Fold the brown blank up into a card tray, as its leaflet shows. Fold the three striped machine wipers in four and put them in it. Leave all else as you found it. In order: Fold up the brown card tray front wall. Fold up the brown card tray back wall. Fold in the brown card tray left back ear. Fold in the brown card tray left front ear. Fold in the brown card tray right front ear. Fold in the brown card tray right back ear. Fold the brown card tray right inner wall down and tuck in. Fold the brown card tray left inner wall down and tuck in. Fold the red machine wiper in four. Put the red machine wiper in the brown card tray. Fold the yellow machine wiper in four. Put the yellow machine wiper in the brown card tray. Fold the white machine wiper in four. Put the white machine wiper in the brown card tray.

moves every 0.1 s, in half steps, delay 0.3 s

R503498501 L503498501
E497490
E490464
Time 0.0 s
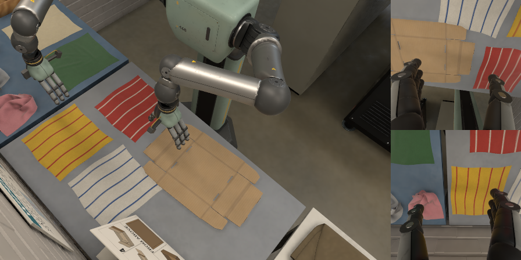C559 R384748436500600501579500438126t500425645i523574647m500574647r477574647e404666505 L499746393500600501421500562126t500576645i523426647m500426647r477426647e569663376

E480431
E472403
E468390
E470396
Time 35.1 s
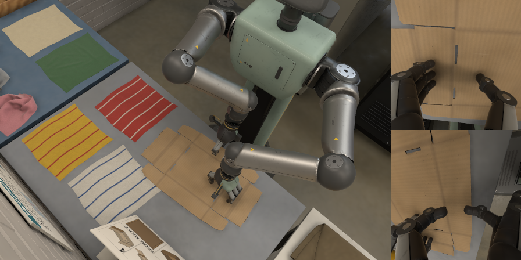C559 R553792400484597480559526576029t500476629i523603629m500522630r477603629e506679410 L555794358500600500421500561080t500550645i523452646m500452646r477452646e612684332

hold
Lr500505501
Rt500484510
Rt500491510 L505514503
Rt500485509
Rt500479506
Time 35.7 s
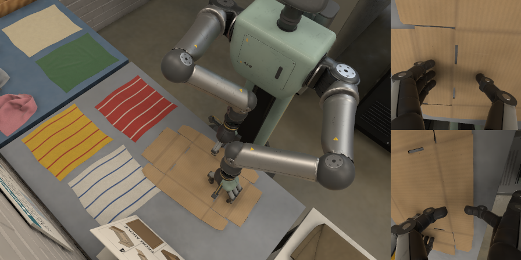C559 R552792399484597480559526576029t500476629i523603629m500523630r477603629e506679410 L555794358500600499421501561081t500549645i523452647m500452647r477452647e611684333

Rt500477505 Li500500499
Rt500478503 Lm500499500
Rt500480501
Rt500480499 Lt500499501
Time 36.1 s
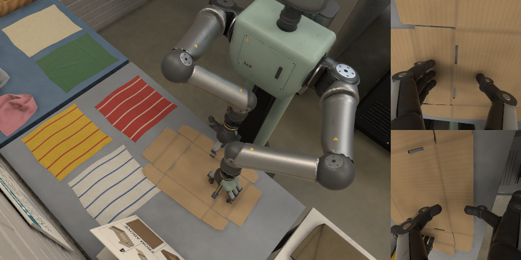C559 R552792399484597480559526576045t500460640i523603629m500523630r477603629e506679410 L555794358501600499421501561080t500550645i523452647m500452647r477452647e611684333

Rt500481498 L504516505
Rt500484497
hold
Rt500493498
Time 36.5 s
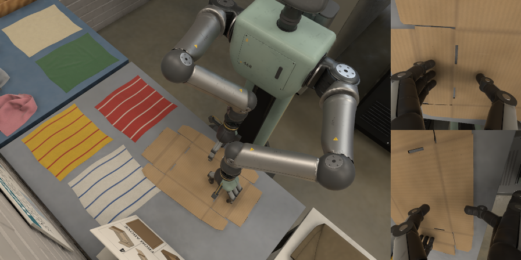C559 R552792399484597480559526576070t500435643i523603629m500523630r477603629e506679410 L555794358501600500421501561080t500550645i523452646m500452647r477452647e611684333

Lt500499500
R505500509t500496499
R510498523t500496498
R516498533497498500500t500495498
R518500536t500495497
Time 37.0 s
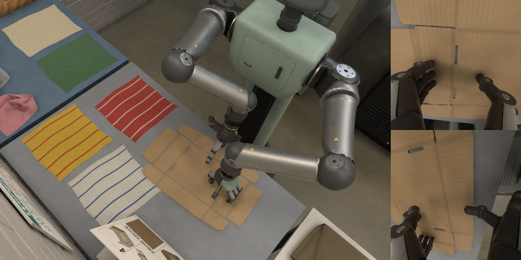C559 R552792399484597480559526576088t500417640i523603629m500523630r477603629e506679410 L555794358500600500421500561080t500550645i523452646m500452647r477452647e612684332

R518504536498500501500t500495498
R517504532t500495498 Lm500500499r500504500
R514508527t500496498
R510514523t500495497
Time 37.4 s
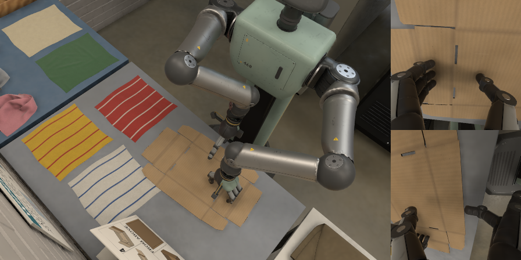C559 R555792405484596478559527576092t500413638i523603629m500523630r477603629e509680408 L555794358501600500421501561080t500550645i523452646m500452647r477452647e612684333

R508522517t500497497
R504528512t500498498 L504514505i500500501m500500501r500504501
R502524509
R501512504t500501500
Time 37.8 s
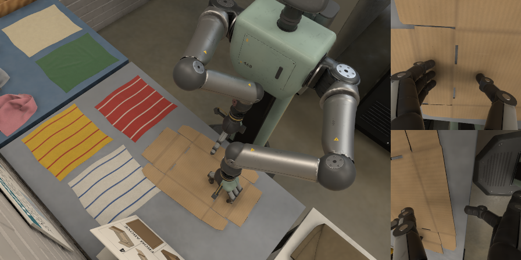C559 R558794411484596478559527576097t500408635i523603629m500523630r477603629e515682406 L555794358500600500421500561081t500550645i523452646m500452646r477452646e612684332

Rt500501500 L504516505r500504501
Rt500500501
hold
R500502500
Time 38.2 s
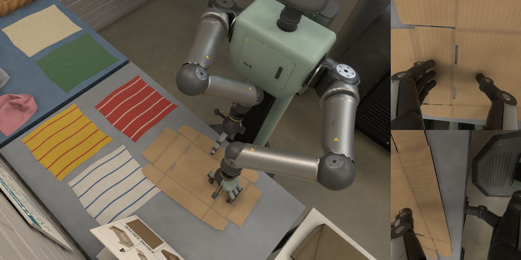C559 R559798412484596478559527576099t500406634i523603629m500523630r477603629e517687405 L555794358500600500421500561081t500550645i523452647m500452646r477452646e612684332

R500506500 Lm500501500r500504501
R498508501
R498510501498500501500t500500499 Li500499500
R500510500
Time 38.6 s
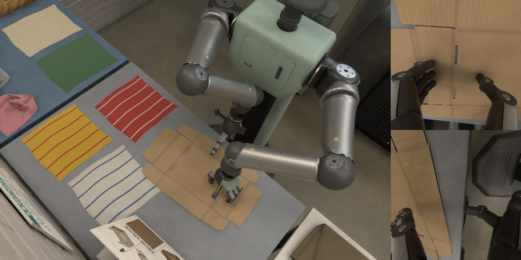C559 R559799412484596478559527576099t500406634i523603629m500523630r477603629e517687405 L555794358500600500421501561081t500550645i523452647m500452647r477452646e612684332

R500510500501502502500t500500499
R500506500
R501502502500500500500
R500500503
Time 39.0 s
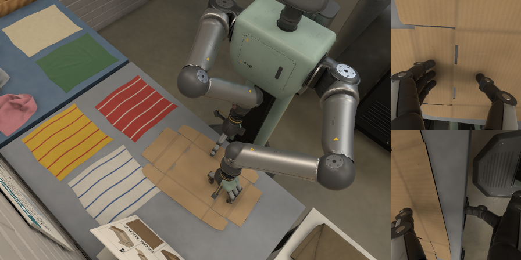C559 R559801412483596478559528576099t500407634i523603629m500523630r477603629e518689404 L555794358500600500421501561080t500550645i523452647m500452647r477452646e612684332

Rt500500501
Rt500501501
Rt500499500 L504514505
L504510505
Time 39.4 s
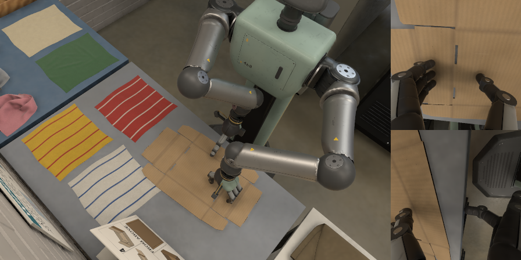C559 R559802412483596478559528576099t500406634i523603629m500523630r477603629e518689404 L555794358500600500421501561080t500550645i523452647m500452647r477452646e612684333

Rt500500499 L504508505
L504506505
hold
Rt500501500 L504504505t500499500
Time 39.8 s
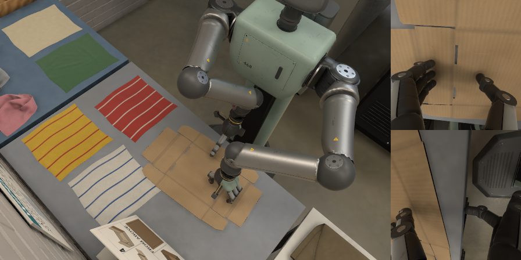C559 R559802412483596478559528576100t500405634i523603629m500523630r477603629e518690404 L555794358501600500421501561080t500550645i523452647m500452647r477452647e612684333

Rt500501501
Li500501500
hold
Lr500502501
Rt500499500
hold
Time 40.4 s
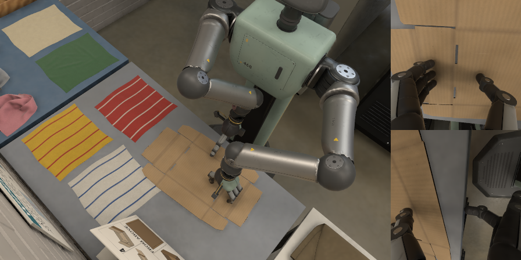C559 R559802412483596478559528576098t500407634i523603629m500523630r477603629e518689404 L555794358501600500421501561080t500550645i523452647m500452647r477453647e612684332

Rt500499499
Rt500499499 L504506505r500501500
L506506508
L509504511
R501500502 L510504513
L510504515
L511504517r500499500
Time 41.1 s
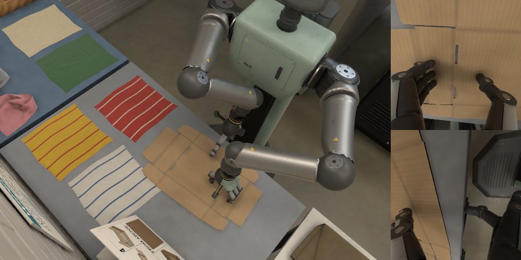C559 R559802412483596478559528576099t500406634i523603629m500523630r477603629e518689404 L555794359501600500421501561080t500549645i523452647m500452647r477453647e612684332

L514506517
L514504517501500502500
L514504517
L515506519m500499500
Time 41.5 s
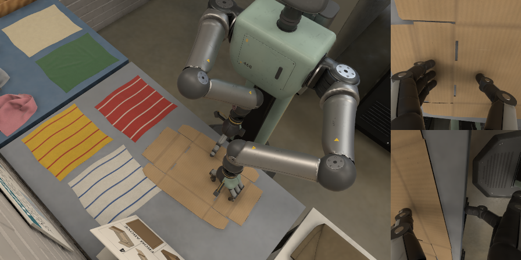C559 R559802412483596478559528576100t500406633i523603629m500523630r477603629e518690404 L557794361501600500421501561080t500549645i523452647m500452647r477453647e612684332

L515506519t500501500
L515504519501502502500i500499500
L515504519
L512506519
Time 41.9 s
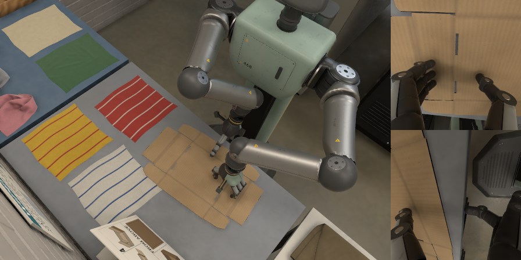C559 R559802412483596478559528576100t500406633i523603629m500523630r477603629e518690404 L559794364500600500421500562079t500549645i523452647m500452646r477452646e613684332

L512506519
L511504517r500500501
L511504514m500501500
L510506513
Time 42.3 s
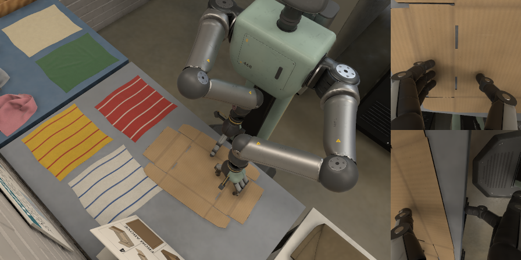C559 R559802412483596478559528576100t500406633i523603629m500523630r477603629e518690404 L562794367500600500422500563081t500550645i523452647m500451646r477452646e614684332

hold
L503506508i500501500
hold
hold
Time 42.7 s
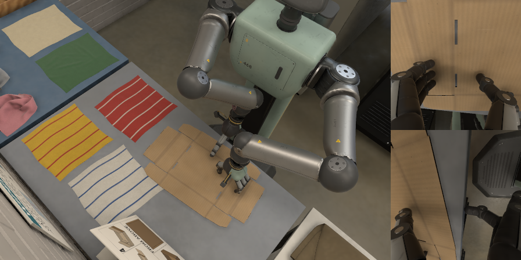C559 R559802412483596478559528576100t500406633i523603629m500523630r477603629e518690404 L563794369500600500422500563081t500550645i523451647m500452646r477451646e614684332

hold
L501496502t500504500i500496500m500496500r500497500
L501494502t500509500i500493500m500493500r500493500
L499490498t500511500i500490500m500490500r500489500
L498490497t500512500i500489500m500489500r500489500
L495490494t500512500i500488500m500488500r500489500
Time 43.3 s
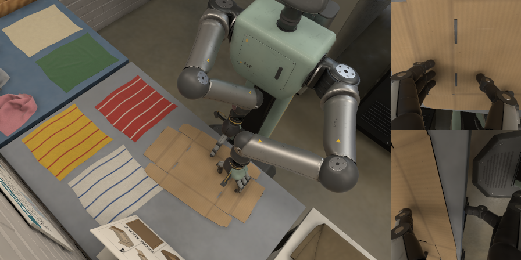C559 R559802412483596478559528576100t500406633i523603629m500523630r477603629e518690404 L564794369500600500422500563083t500551645i523450647m500450646r477450647e614684332

L493494491500496500500t500511500i500488500m500488500r500489500
L493496488t500511500i500491500m500491500r500489499
L492498483500496500500t500509500i500492500m500492500r500491500
L490496485500494500500i500495500m500494500r500495500
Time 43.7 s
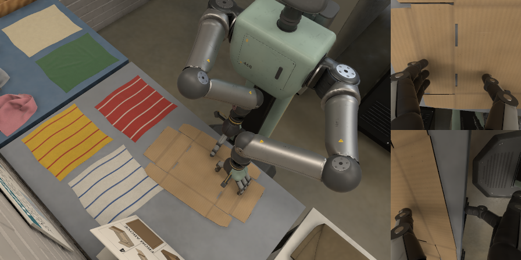C559 R559802412483596478559528576100t500406633i523603629m500523630r477603629e518690404 L563792368499600500422499562110t500565645i523437647m500437647r477437647e615683332

L490496485500494500500
L492498486500496500500i500499500m500499500
L493500491500496500500t500501500
L493502495
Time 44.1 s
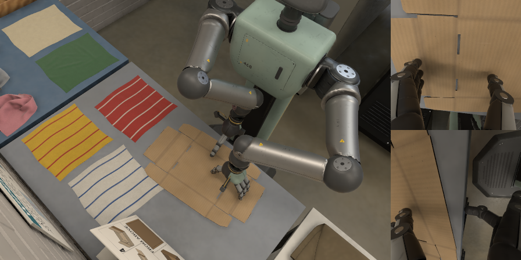C559 R559802412483596478559528576100t500406633i523603629m500523630r477603629e518690404 L561792364500600501419499559126t500575645i523427647m500426646r477426647e616683331

L496504498498498501500
L497508500
L498510501
hold
